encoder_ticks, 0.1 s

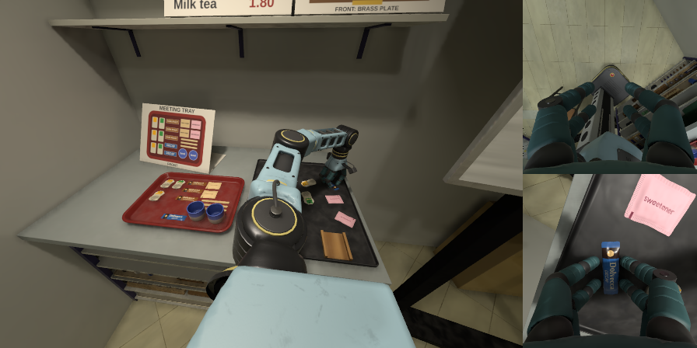R joints 100 91 91 50 83 81 8, -175 -724 819, 0 0 -100, 85 52 0, 27, tips 19 -21 131, 19 22 131, -19 21 131, -19 -21 131. L joints 27 116 13 133 -44 101 0, 264 288 1070, 0 1 -100, 71 -70 0, 40, tips 19 28 131, 19 -28 131, -19 -28 131, -19 28 131. Torso joints 600. Base. Head -83 37. Camera 61 -87 1315, 10 -79 -60, -99 -12 0
3184,3079,3089,2620,2991,2970,2140,27,19,-21,131,19,22,131,-19,21,131,-19,-21,131,2351,3372,2196,3560,1548,3192,2043,40,19,28,131,19,-28,131,-19,-28,131,-19,28,131,600,0,0,2048,1103,2467

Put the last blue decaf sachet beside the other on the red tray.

3185,3080,3090,2619,2990,2969,2140,18,19,-16,131,19,18,131,-19,17,131,-19,-16,131,2351,3373,2197,3560,1548,3192,2043,40,19,28,131,19,-28,131,-19,-28,132,-19,28,131,600,0,0,2048,1103,2467
